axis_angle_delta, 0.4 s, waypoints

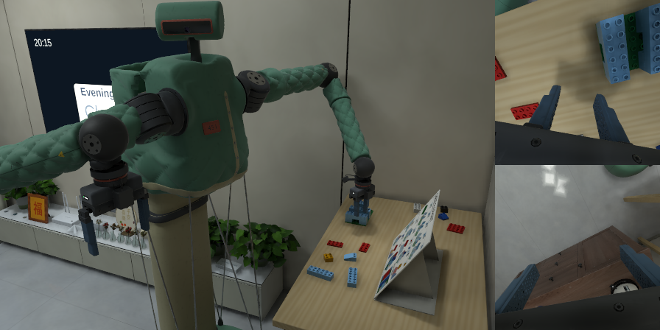R 441 -594 538, 0 0 -100, 0 100 0, 110. L 400 582 97, 0 0 -100, 26 97 0, 45. Base. Camera 1145 -990 970, -62 70 -35, 76 65 -4

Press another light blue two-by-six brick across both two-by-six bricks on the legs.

right position: 0.0 -0.1 -0.1
left position: 6.4 -15.3 -1.5; rotation: -0.01 -0.01 -1.00 26.0; gripper: 5.1
base: 0.0 0.0 0.0
